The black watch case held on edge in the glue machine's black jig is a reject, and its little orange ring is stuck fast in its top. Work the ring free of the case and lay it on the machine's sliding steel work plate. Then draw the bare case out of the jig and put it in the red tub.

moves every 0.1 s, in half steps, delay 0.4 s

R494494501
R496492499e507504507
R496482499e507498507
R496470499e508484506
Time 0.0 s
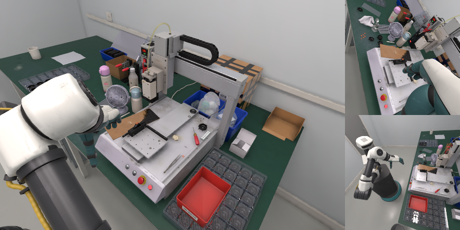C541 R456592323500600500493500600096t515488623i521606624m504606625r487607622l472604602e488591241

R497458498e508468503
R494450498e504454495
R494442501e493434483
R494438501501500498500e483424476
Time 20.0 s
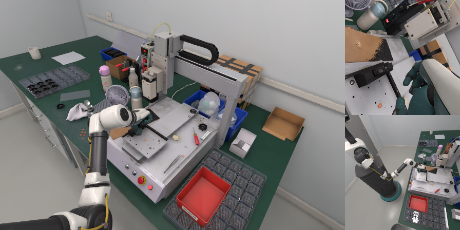C541 R473646391533594511517483597012t517528606i517567607m506543574r490540566l479539560e448636290

R488490513501466478500
R487494515502468480500
R488496516502468480500
R488500516501468481500
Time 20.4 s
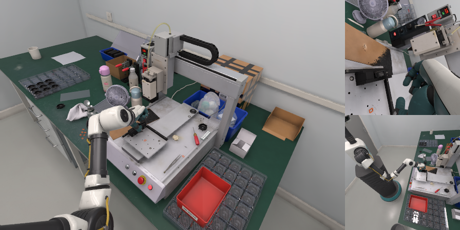C541 R472644394542589519495481598012t517528606i517567607m506543574r490540566l479539560e449636288

R487502518500466480500
R487502518501466478500
R487502518502468480500
R488506516501468481500
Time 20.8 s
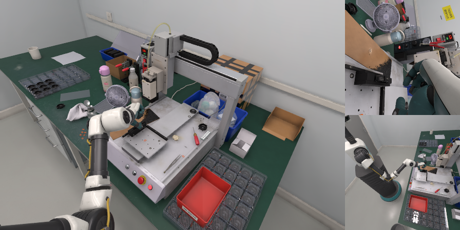C541 R470643398550581532466484593012t517528606i517567607m506543574r490540566l479539560e450636287

R488510516501468481500
R491520513501470481500
R493532507501472481500
R496534502501480488500
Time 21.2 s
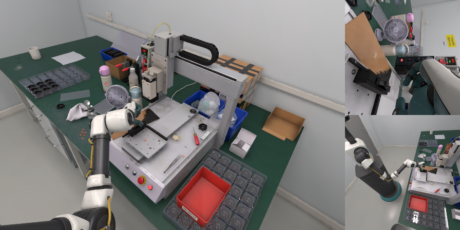C541 R468644402552574543446490583012t517528606i517567607m506543574r490540566l479539560e450635288

R498528499501490496500
R497520498501496498500
R497518498
R497510498
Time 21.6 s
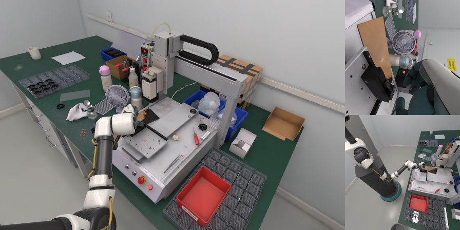C541 R466650406551565556426499568012t517528606i517567607m506543574r490540566l479539560e451635288

hold
hold
hold
Rt500505500i500496500
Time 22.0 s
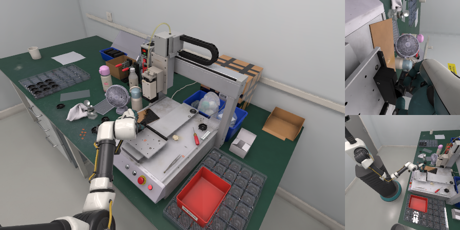C541 R466655406550564558425500566012t517528606i517567607m506543574r490540566l479539560e450636286

hold
Ri500495500
Ri500495500
hold
Rt500497500i500495500
Rt500496500i500495500
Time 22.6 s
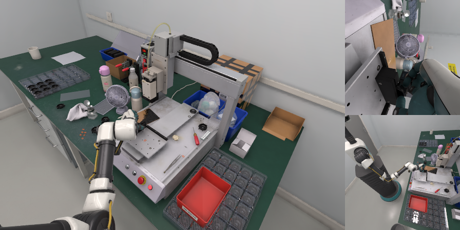C541 R466655406550564558425500566008t517531606i518564607m506543574r490540566l479539560e450636286

Rt500498500i500499500
R498496499t501503499i501499498m500500499r500500499l500500499
Rt501506498i501497497m500500497r500500497l500500497
Rt501506498i501495497l501500497
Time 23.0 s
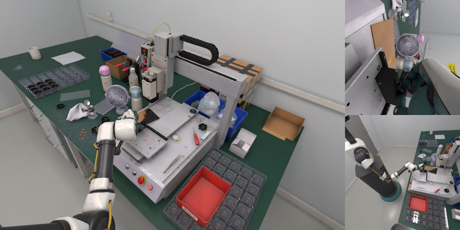C541 R466655406550564558425500566004t517532606i518560608m506543574r490540566l479539560e450636286

Rm500500497r500500497
Rt500505498i501494498m500500497r500500497l501501498
Rm500500497l500500498
Rm500500497r500500497l500500498
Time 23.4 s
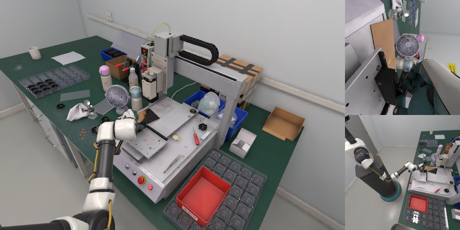C541 R466655406550564558425500566003t518532606i519558607m506543573r490540565l479539559e450636286

Rm500500497r500500497l500500498
Ri501493497m500500497l500500498
R498494499m500500497r500501497l500501498
R498488499
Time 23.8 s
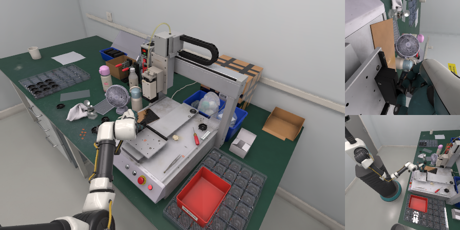C541 R466655406550564558425500566002t518534605i519558608m506543569r490540562l479540556e450636286

R498480499m500501498l500501498
R500472497m500501498r499501499
R497464498
R497460498
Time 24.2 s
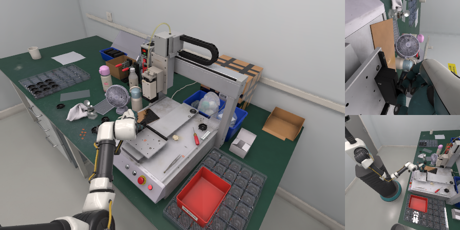C541 R466655406550564558425500566002t518534606i519558608m507543566r491540559l479540554e450636286

R497456498t500504498m500501499r500501499l500501499
R498450499
R498458499
R498478499t500503500i500498500r500501499
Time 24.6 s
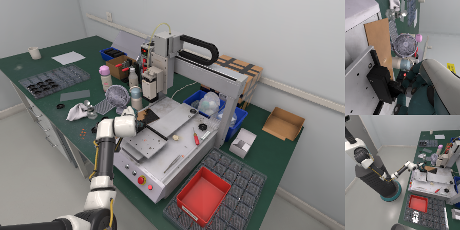C541 R466650406550564558425500566002t518534606i519558608m507544563r490542557l478541552e452635287

Rt500501501i499500501m500499501r500500501l500499501
Rm500499503r500500502l501499502
Rt500502500i500498500
R507498490497506500500t500503499m500500503r500500502l501499502
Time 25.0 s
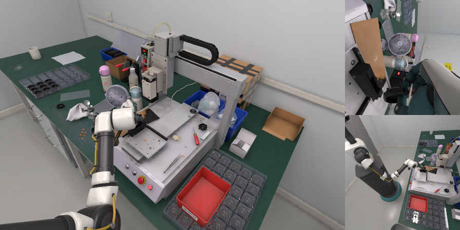C541 R466642406550564558425500566000t518536605i520554606m506545562r490542556l478542551e454633289

R523502475493516503500
R538506461491524506500r500499501
R549508452490530507500i500497499
R556508446490534507500
